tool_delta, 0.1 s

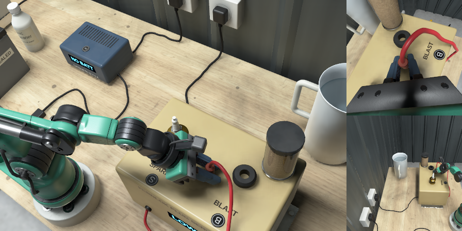R -3 585 279, 64 77 -2, -3 0 -100, 15. Camera 1679, -10 82 57, 99 12 0

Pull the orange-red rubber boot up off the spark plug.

R498500502500500500527
